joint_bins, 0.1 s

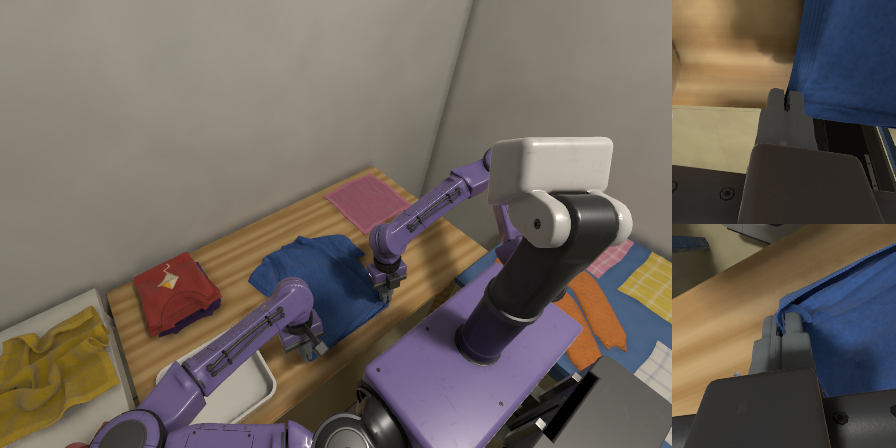R joints 113 42 63 132 -50 -82 -59, 307 -96 65, -18 5 -98, 28 96 0, 5. L joints 99 59 76 137 -50 -105 99, 307 171 65, -18 4 -98, -17 -99 -1, 3. Torso joints 644. Base. Camera 22 302 865, 54 -42 -73, -60 -80 1

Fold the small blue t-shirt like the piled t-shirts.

123 127 127 128 123 131 127 11 124 127 126 128 123 131 127 15 129 128 128 128
